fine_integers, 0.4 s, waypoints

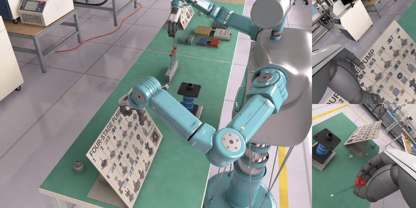R 531 -281 1150, 2 0 -100, 13 99 0, 17, tips 15 31 124, 23 63 125, 6 63 125. L 506 386 1108, -5 -13 -99, -94 34 0, 44, tips 15 -6 124, 15 -87 125, 6 -44 74. Base. Camera 191 1106 1783, 24 -75 -62, -95 -30 0
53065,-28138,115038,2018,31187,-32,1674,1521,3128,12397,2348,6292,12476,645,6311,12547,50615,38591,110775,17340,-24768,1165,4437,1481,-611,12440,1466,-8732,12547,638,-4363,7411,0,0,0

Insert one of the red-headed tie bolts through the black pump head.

48369,-20265,116547,-7269,30440,33,182,1577,4545,11973,2257,5759,12313,581,5458,12245,50607,38607,110766,17335,-24765,1176,4395,1478,-620,12441,1468,-8750,12547,639,-4341,7374,6,7,2
